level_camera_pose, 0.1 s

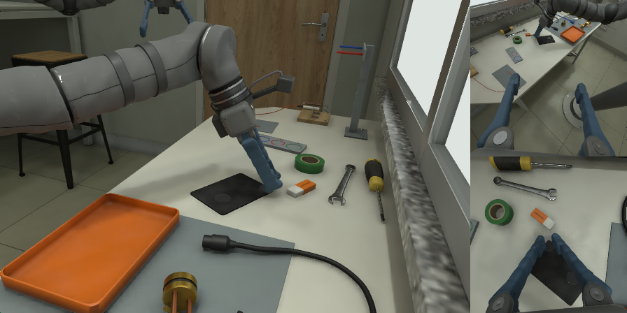R 82 295 559, 48 88 -1, -2 0 -100, 15. L -173 86 993, 25 61 -75, -96 2 -30, 124. Camera 318, 2 41 91, 100 -5 0
R520574390548588499498500400015 L457521498525561425404502470124

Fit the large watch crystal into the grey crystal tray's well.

R521574390541591499498500400039 L457521498525561424404502470124
